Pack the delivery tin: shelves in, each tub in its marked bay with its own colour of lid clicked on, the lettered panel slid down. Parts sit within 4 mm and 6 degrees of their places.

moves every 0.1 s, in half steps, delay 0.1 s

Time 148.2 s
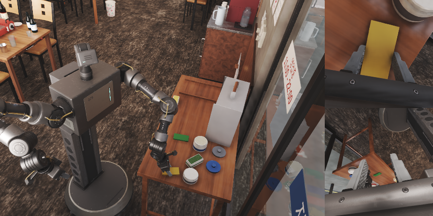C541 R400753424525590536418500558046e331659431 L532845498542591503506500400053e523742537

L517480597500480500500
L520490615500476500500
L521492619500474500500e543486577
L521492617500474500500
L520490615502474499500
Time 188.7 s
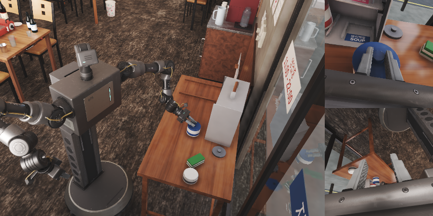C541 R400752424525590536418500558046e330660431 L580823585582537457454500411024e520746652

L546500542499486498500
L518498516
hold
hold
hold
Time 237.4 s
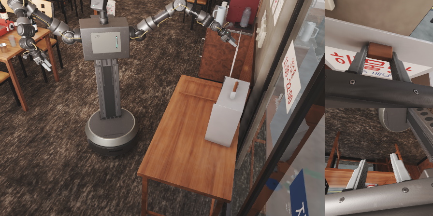C541 R319752636542590511476500597046e271660686 L656724708582551473469499405044e542667742

L454394530
L454396530
L454396530
L453394528e444464543
L453394528499502498500e450478556
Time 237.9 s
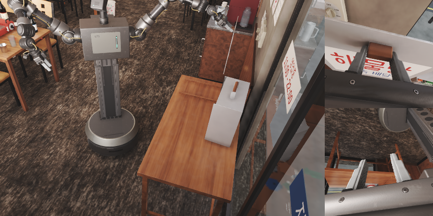C541 R319752636542590511476500597046e271660686 L644696717582551473469500405044e526652749

L451392529e457490563
L452394531e467500566
L455396527498502496500e476506558
L457406516e485506541
L457418501e490504524
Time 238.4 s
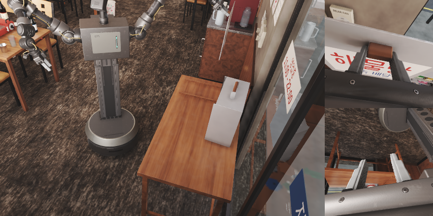C541 R319752636542590511476500597046e271660686 L632670725581552472468500405044e516649764

L457434479e493500509
L460448462499502498500e497498499
L463468442e503498492
L464486424e511502489
L466504408499502498500e522510484
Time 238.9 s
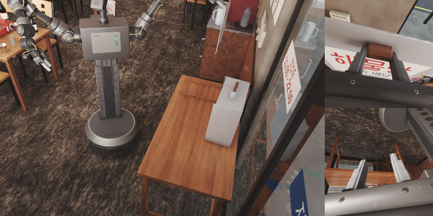C541 R319753636542590511476500597046e271659686 L622658718581552472467500406044e515648765

L468512396499504498500e533514475
L468518392e541518468
L467520390e541516457
L467520390500502500500e529504449
L467518390
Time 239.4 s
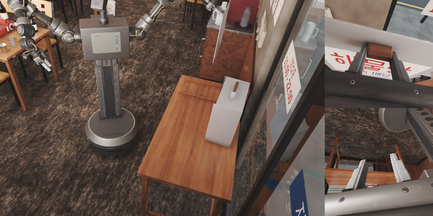C541 R319753636542590511476500597046e271660686 L613662691581551471466500406044e523651757

L465518391500504500500
L463518392e510496431
L465518395e510498426
L469520396
L469520394
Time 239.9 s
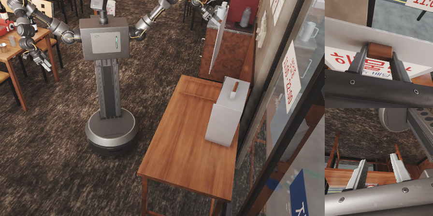C541 R319753636542590511476500597046e271660686 L605668663580552470465500406044e526650739

L465518391501502497500e498502412
L465516391e499508409
L466518393500502500500e500514407
L467518395e491516406
L469520396499502498500e496528402
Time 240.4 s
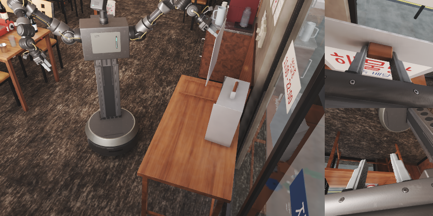C541 R319753635542590511476500597046e271660686 L596674635579552469464500407044e524650716

L479518403e504540405
L492518414499502498500e512552410
L525520440500502500500e512550434
L556522468e512544452
L586520492500502500500
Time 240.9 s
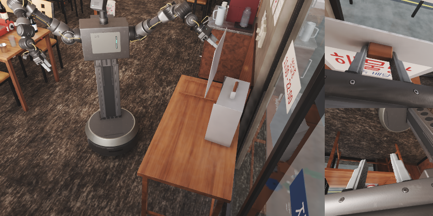C541 R319753635542590511476500597046e271660686 L596680613579552468463500407044e525660692

L594518506
L565508510
L524496505498500496500
L498488501
hold
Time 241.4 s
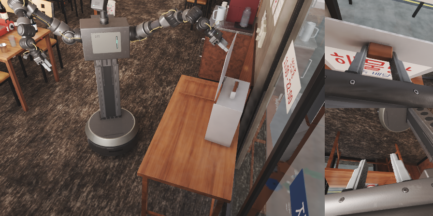C541 R320752635542590511476500597046e271660686 L612684613579553468462500407044e527668684

hold
hold
hold
hold
L498496501
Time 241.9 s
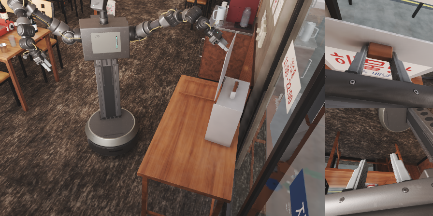C541 R319753635542590511476500597046e271660686 L612683613579552468462500407044e527668684

hold
hold
hold
hold
L496496502
